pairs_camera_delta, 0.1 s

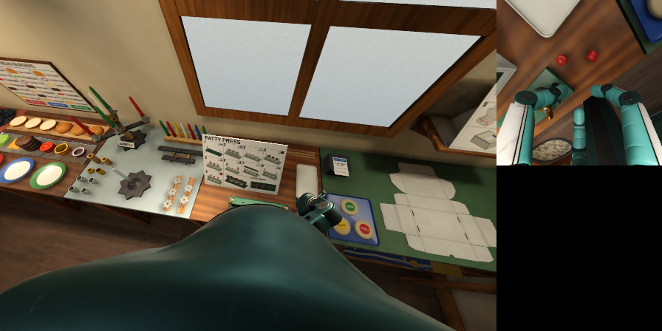R 240 229 771, -6 57 82, 13 82 -56, 43, tips 0 -30 152, 26 15 153, -25 15 153. Base. Camera 887, 0 -51 -86

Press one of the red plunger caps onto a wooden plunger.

position x=+11 y=+4 z=+9 rotation rx=+1.0 ry=+5.2 rz=+6.8 grip=+1 thumb thumb_x=+0 thumb_y=+0 thumb_z=+0 index index_x=+0 index_y=+0 index_z=+0 middle middle_x=+0 middle_y=+0 middle_z=+0 | base forward=+0 left=+0 turn_left=+0.0
